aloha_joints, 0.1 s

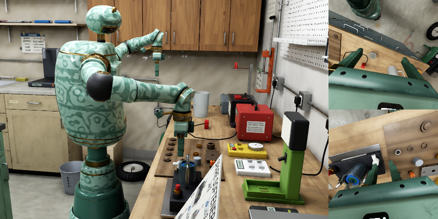R joints 82 81 -89 109 114 -97 66, 385 -434 121, 0 0 -100, 15 99 0, 32. L joints 135 79 -107 130 157 -129 98, 309 341 310, 0 0 -100, 0 100 0, 110. Torso joints 414. Base. Camera 276 -1489 542, 4 97 -24, 100 -4 1
[2.351, 1.381, -1.872, 2.265, 2.739, -2.250, 1.714, 1.00, 1.439, 1.406, -1.561, 1.900, 1.988, -1.686, 1.160, 0.29, 0.414, 0.000, 0.000, 0.000]

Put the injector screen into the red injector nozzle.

[2.352, 1.381, -1.872, 2.265, 2.740, -2.251, 1.714, 1.00, 1.411, 1.314, -1.600, 1.928, 1.913, -1.626, 1.254, 0.29, 0.414, 0.000, 0.000, 0.000]
